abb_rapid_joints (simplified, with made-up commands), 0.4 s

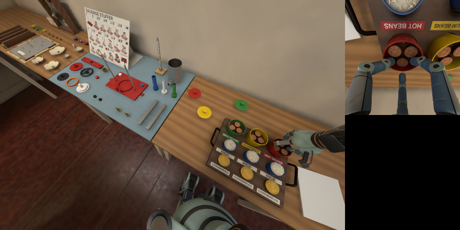R joints 21 11 119 18 29 -94, 418 -143 78, 23 0 -97, 50 86 12, 40, tips 0 -27 146, 24 14 147, -25 14 147. Torso joints 203. Base. Camera 33 242 613, 42 24 -88, 50 -87 0
MoveAbsJ [21.0,11.4,118.8,17.7,28.7,-94.3], v10, fine, tool0;
g_MoveTo 39.7;
Set_thumb [0.0,-27.5,146.3];
Set_index [24.2,13.7,146.5];
Set_middle [-24.6,13.8,146.9];
Set_torso [202.5];
Set_base [0.0,0.0,0.0];

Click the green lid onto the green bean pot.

MoveAbsJ [21.2,9.3,117.8,16.3,31.7,-92.8], v60, fine, tool0;
Set_thumb [0.0,-27.6,146.2];
Set_index [24.4,13.8,146.5];
Set_middle [-24.3,13.9,146.9];
Set_base [-0.1,-0.1,0.0];
